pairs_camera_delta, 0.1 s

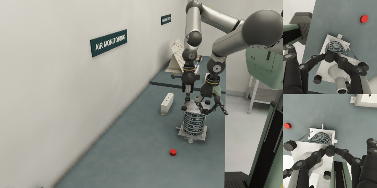R 257 17 1093, 4 93 35, 21 -35 91, 21, tips 0 -20 144, 23 92 138, 0 18 146, -23 90 139. L 319 79 967, -1 86 50, -100 -4 4, 20, tips 0 19 145, 23 -90 139, 0 -18 146, -23 -90 139. Base. Camera 681, -1 -90 -43

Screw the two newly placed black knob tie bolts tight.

R: position x=+0 y=-1 z=-1 rotation rx=+1.4 ry=+26.4 rz=+10.0 grip=-16 thumb thumb_x=+0 thumb_y=+14 thumb_z=-5 index index_x=+0 index_y=-7 index_z=+4 middle middle_x=+0 middle_y=-23 middle_z=-10 ring ring_x=+0 ring_y=-4 ring_z=+3 | L: position x=-1 y=-1 z=-1 rotation rx=-0.5 ry=+24.0 rz=+14.3 grip=-15 thumb thumb_x=+0 thumb_y=-17 thumb_z=-7 index index_x=+0 index_y=+2 index_z=+0 middle middle_x=+0 middle_y=+26 middle_z=-12 ring ring_x=+0 ring_y=+2 ring_z=+0 | base forward=+0 left=+0 turn_left=+0.0
